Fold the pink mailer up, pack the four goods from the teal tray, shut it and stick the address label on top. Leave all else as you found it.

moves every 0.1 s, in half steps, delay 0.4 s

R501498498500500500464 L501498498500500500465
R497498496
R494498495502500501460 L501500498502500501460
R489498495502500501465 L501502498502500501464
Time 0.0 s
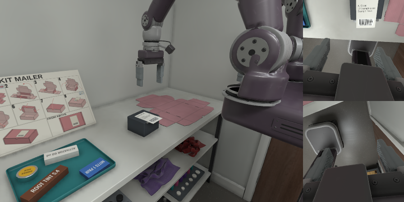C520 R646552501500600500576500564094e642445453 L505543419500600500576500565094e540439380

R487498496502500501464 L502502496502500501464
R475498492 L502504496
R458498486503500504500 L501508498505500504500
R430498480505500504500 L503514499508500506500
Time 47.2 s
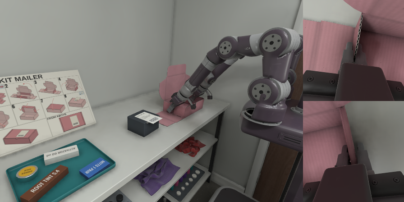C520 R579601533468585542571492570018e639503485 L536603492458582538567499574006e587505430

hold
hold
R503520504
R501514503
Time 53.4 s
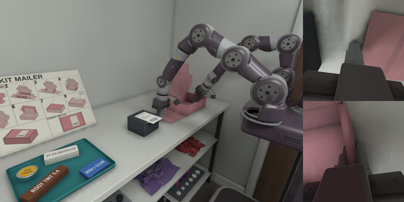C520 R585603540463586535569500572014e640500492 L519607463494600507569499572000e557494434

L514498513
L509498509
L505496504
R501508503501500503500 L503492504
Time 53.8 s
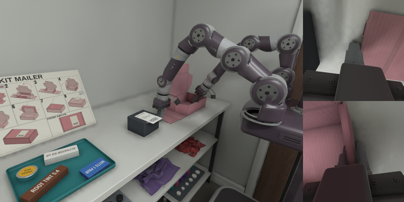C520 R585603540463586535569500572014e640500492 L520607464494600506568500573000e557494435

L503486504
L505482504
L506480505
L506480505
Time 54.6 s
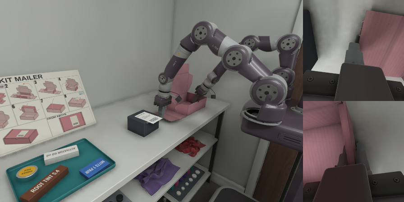C520 R586604540463586535569500572014e640500492 L521603466494600506568500573000e559492435

L517476515
L520478519504500497500
L524478525504500495500
L530480530511502492500
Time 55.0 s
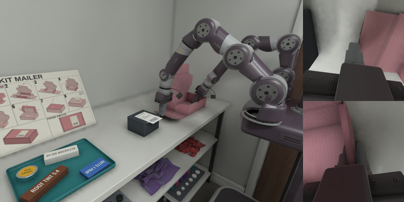C520 R586604540464586535569500572014e640500492 L523598467493600506568500573000e562489434

L533488534516502485500
L533500534521502479500
L531512533526502475500
L520520523523502480500
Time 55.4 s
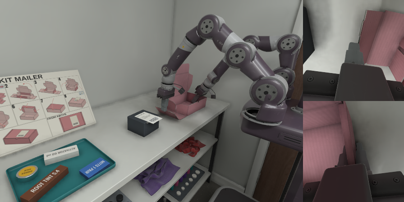C520 R586604540464586535569500572014e640500493 L526593471495600508569497572000e565486434

L510522511516502485500
L505526503509500491500
L501528498
L496530494499500502500
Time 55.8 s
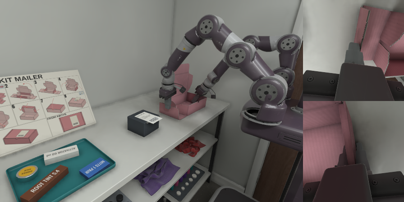C520 R586604540463586535569500572014e640500493 L532593477510597523568476569000e564486433

L495530493495500506500
L497532496490498511500
L500528500488498512500
L506516505
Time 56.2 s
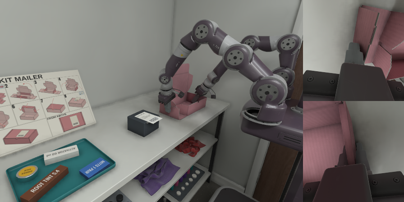C520 R586604540463586535569500572014e640500493 L533599478515595528567469568000e560491434

L511504510
L510500507
hold
L504498502
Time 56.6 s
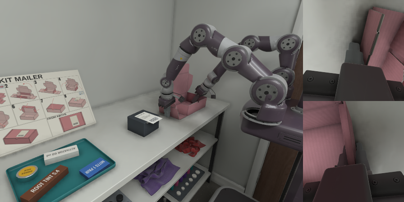C520 R586604540463586535569500572014e640500493 L532605477509597522568478570000e559494437

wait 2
L505488503
L505478504501500498500
L508474506504500495500
L509470509507502495500
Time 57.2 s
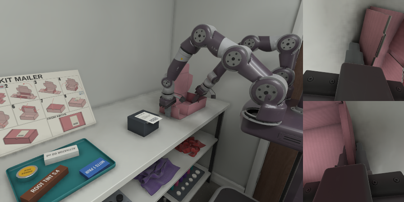C520 R586604540464586535569500572014e640500493 L533606478508597522568478570000e560494438

L512468512507502495500
L514466513507500495500
L518464518508502493500
L521464521510502489535
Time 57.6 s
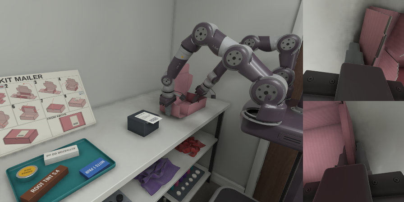C520 R586604540464586535569500572014e640500493 L533602478510597523568477570000e561492437

L521462521514502485500
L520464523519502485540
L525480530519502485523
L534498534515502487500
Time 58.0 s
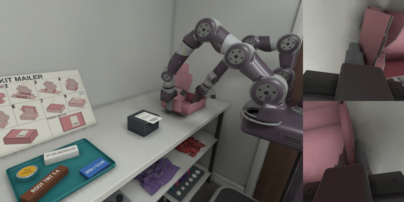C520 R586604540464586535569500572014e640500493 L536595481514595528567470567000e563489435

L538502536511502490500
L540498533
L534492530
L529492527499500502500
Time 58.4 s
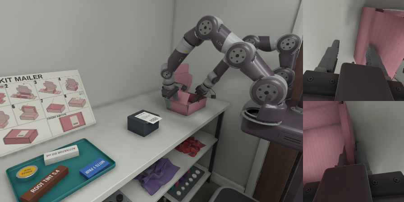C520 R586604540463586535569500573014e640500493 L540589486525589539564455562057e563488433

L516494517
hold
hold
hold
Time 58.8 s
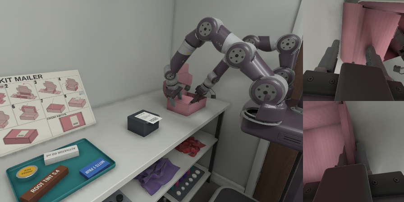C520 R586604540463586535569500573014e640500493 L548588493530585543562449559057e565488437

hold
hold
L499502502
hold
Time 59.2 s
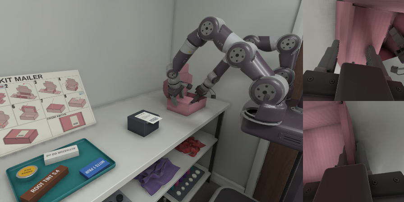C520 R586604540463586535569500573014e640500493 L550588496529586542563450559058e567487438

hold
hold
L505504504489496513500
L507508508481494526500
L506510510483494532500
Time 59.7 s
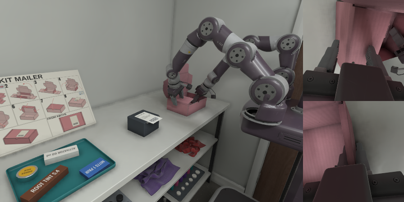C520 R586604540463586535569500573014e640500493 L550588496529586542563449559058e566488438

L503514508484494532500
L499516506485494535500
L496520503488494534496
L490522502495494533500
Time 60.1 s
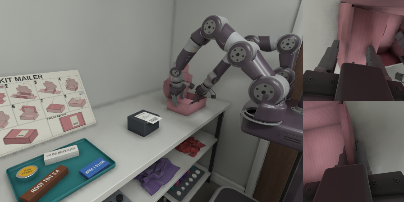C520 R586604540463586535569500573014e640500493 L551589497517592536566463565058e570486440

L485522499502494532500
L491518500505496522500
hold
L500502500501500503500
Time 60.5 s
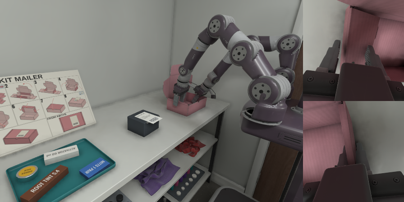C520 R586604540463586535569500573014e640500493 L550593498492596527570486570054e578484444

hold
hold
hold
hold
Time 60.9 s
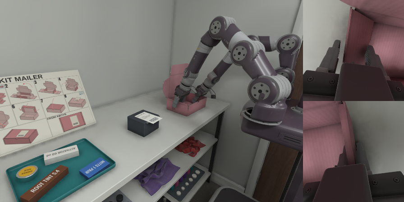C520 R586604540463586535569500573014e640500493 L549596498479593530569493572054e581485446

hold
L496504498499498506489
L490512497503496517500
L488518497507494523489
L486522493503492526500
L480524486499490526500
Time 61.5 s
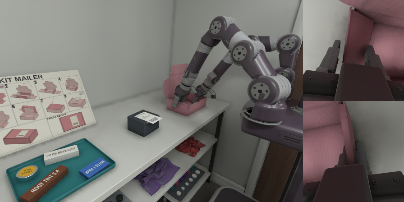C520 R586604540463586535569500573014e640500493 L548596499478593530569493572051e581485446

L483520485496492518500
hold
hold
L498504495497500501484
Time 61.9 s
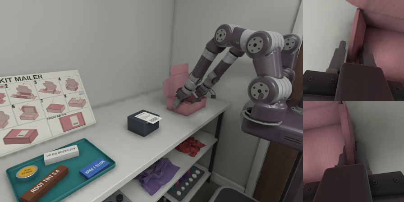C520 R586604540463586535569500573014e640500493 L546599498462587531566502575033e586493443

hold
hold
hold
hold
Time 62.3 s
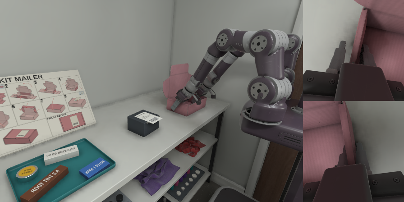C520 R586604540463586535569500573014e640500493 L545601497457585529564506576033e588497441

L495504493496496505497
L492508489493494505500
L492514489493496505500
L494524490
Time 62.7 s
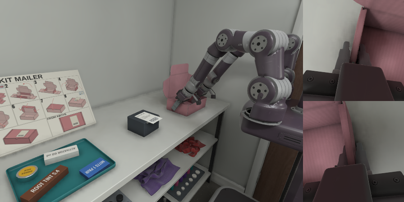C520 R585604540463586535569500573014e640500493 L545601497457585530565506576018e588498441

L495530491
L495532491
L495530491
hold
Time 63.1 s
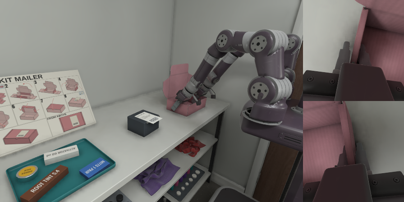C520 R585604540463586535569500573014e640500493 L544602497455585528564509577018e588498442

L495526491496496503500
L495522493
L495512493
R500506504504500502520 L495502493498498504516
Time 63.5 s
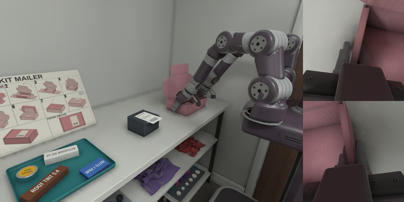C520 R585604540463586535569500573014e640500493 L544603497455585528564509577018e588500442

R497498507 L500494500505504498500
R493488510501498503500 L509490509514510489500
R491488509 L509492509511510490500
R496492505 L503496504
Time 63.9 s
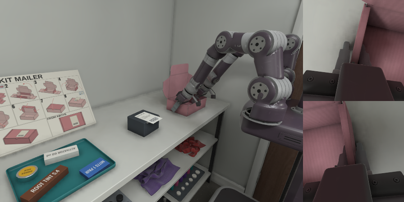C520 R585604540463586535569500573014e640500493 L544604497456585527563509577019e588500443

hold
hold
hold
hold
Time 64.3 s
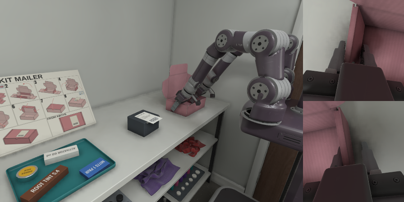C520 R584602542462586534568500573034e639498494 L545602498462586535568500573034e587498439

hold
L501498498502500501497
R502498496 L501498498502500501509
L501500498500500500500
hold
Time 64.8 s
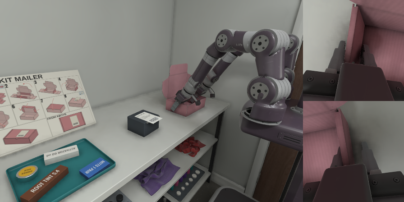C520 R584602542462586535568500573034e640499493 L545602498462586535568500573034e587498439

hold
hold
hold
R498502495500498500489 L499500488496494505490
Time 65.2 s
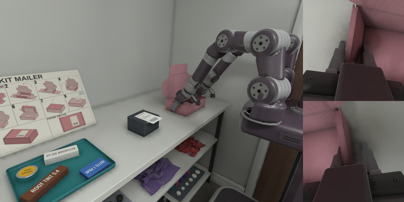C520 R584602541462586535568500573034e640499493 L545602498462585536568500573034e587498439

R496508489500496500478 L495500478489490508490
R495512487 L493500472489488510490
R495514487500498500500 L492500474489488508493
R498514490 L494500484493494505500
R502512496501500498500 L495504491
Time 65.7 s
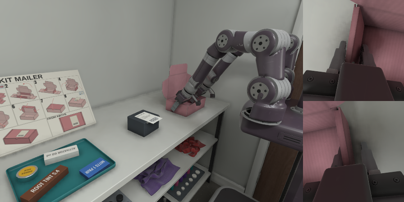C520 R584602541462586534567500574016e640499493 L545602496460586532566503575024e588498439

L496512494499498502497
L496520494
L496522494
hold
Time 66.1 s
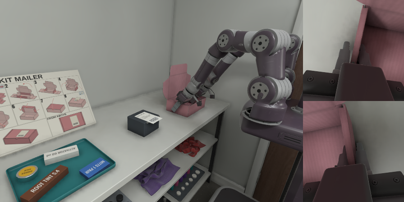C520 R582603539461585534566500575014e639500492 L544602493454585525561510578018e589498440

hold
hold
hold
L496520494
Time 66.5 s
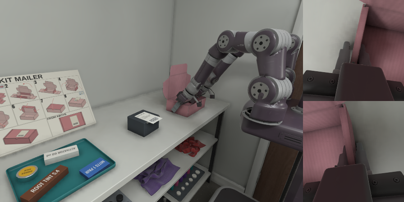C520 R582603539461586534566500575014e639500492 L544603493454585526561509579018e589499440

L496524494
L496524494
hold
L496516494
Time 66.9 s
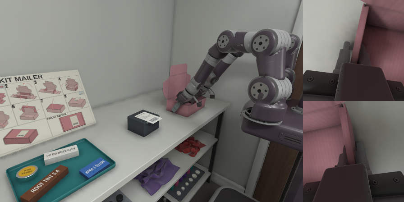C520 R582603539461586534566500575014e639500492 L544603493454585526561509579018e589499440

L495510496
L495504496
R503508499500500500520 L495498496499500502516
R504498500 L503492504508506497500
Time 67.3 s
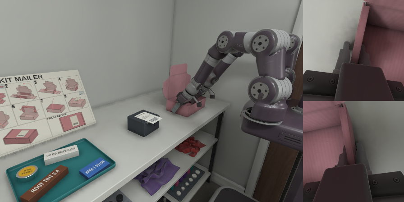C520 R583603539461586534566500575014e639500492 L544604493455585525561509579018e588499440

R504488500 L509488513516512490500
R502486501 L510490511513510491500
hold
hold
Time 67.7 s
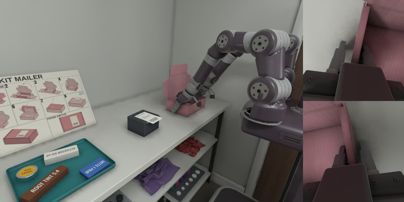C520 R583603539462586533566500575034e639500493 L544603493456586526562508578034e588499440

hold
hold
hold
R500498500502500501500
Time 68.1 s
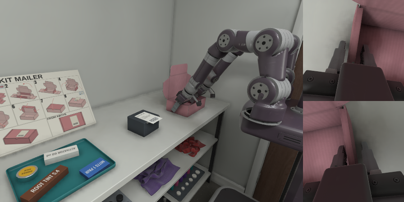C520 R583602539462586534566500575034e639498492 L545602495462586535566499575034e588498437

hold
Re506508496
hold
R502488496495500496500e490482506 L502488496495500496500e501500498
R504472495492500489500 L505472494491500491500
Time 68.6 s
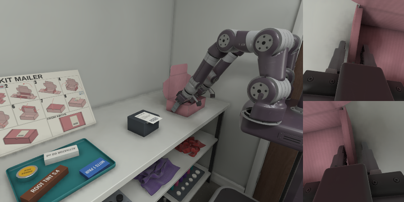C520 R583602539461585534566500575034e640498492 L545602495462586535566499575034e588498437

R508466493489500486500 L508464493488500488500
R509466491487500485500 L507464490487498485500
R509466491487500485500 L506464487485498484500
R508464488485500484500 L510466485484500483500
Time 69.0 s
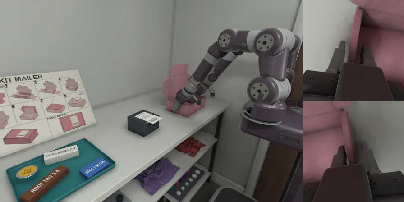C520 R583600539463587532566500575034e640498492 L546600495463587533566500575034e588498436

R509462486485500481500 L514464485485500481500
R511456486482498478500 L516458485482498478500
R518450482478498476500 L517450479481500475500
R547450463483500481500 L514442453493502488500
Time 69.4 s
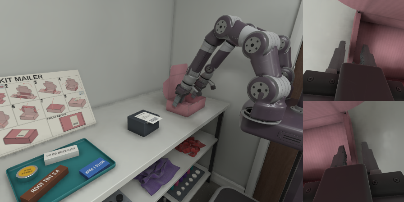C520 R585592537473593524566500575034e635486496 L547592493473593523566500576034e585485441

R582454440489502486500 L508440419508502502500
R602468423492502489500 L499470395510502507500
R601490420494502490500 L489510390
R576538448494502490500 L483554405493500497500
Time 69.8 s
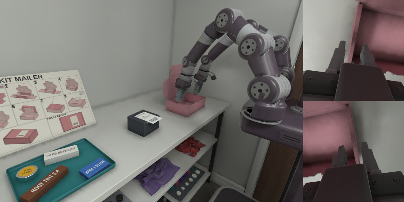C520 R588582533488599510565500576034e636481495 L550582488487598512566499575034e584479439

R549584481492502489500 L485586421483500490500
R522608515493502492500 L495602429476500482500
R499604539495502496500 L507598435474500476500
R496564531 L508562455484500483500
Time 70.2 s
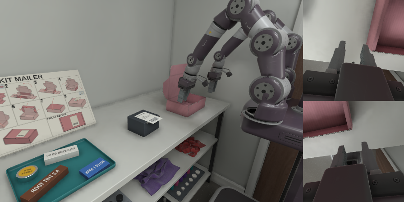C520 R609578517494600505566500575034e648471486 L549579467485597518567497574034e587470424

R501522512 L505520480494500495500
L506500492
hold
R500498500 L500498500
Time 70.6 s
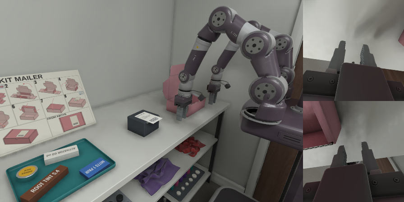C520 R612600522500600499567501574034e640482496 L548600453500600502567499574034e574480429

R500490500e498492499 L499490502e499492502
R500474500e498476499 L500474500e500476500
R501458498e500462500 L502460496e501462498
R504450497e501456498 L502450496e504456497
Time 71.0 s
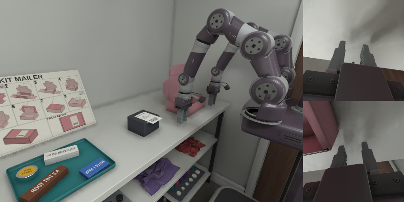C520 R612601522499600500567500574034e638484498 L549601451500600501567499574034e572482430

R503448499e504454497 L503448499e504454497
R501456498e500460500 L502456501e500458500
R500462500e496464503 L500462500e496462503
R500470500e493468505 L501470498e493468505
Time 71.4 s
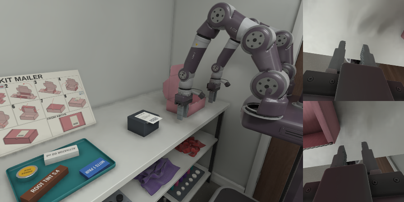C520 R612594522499600500567500574034e639479498 L549594451500600500567500574034e572477429

Le493482505
hold
hold
hold
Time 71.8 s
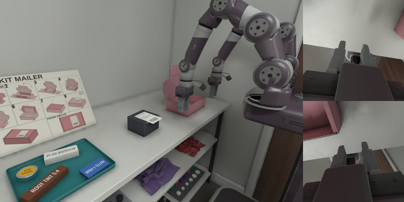C520 R612585522499600500567500574034e639469497 L548585452500600500567500574034e573467429

hold
hold
B500506493
B499515480
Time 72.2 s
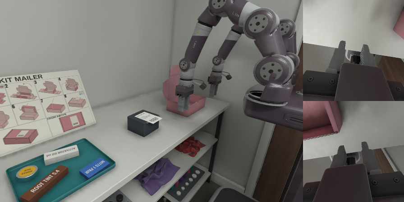C520 R612585522500600500567500574034e638467498 L549584452500600500567500574034e572465430

B498525466
B498534454
L498498495 B499542443
B499548435
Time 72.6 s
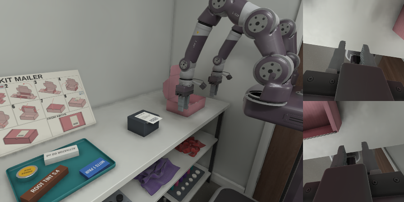C520 R613585522499600500568500573034e638467497 L548584452500600500568500573034e571465430

B499551431
B499553428
B499552429
B499550433
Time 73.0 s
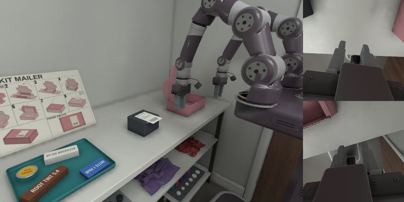C520 R618584514499600500578500562034e639467488 L544584455500600500578500562034e564465430

B499545440
B499537450
B499529460
B499519474
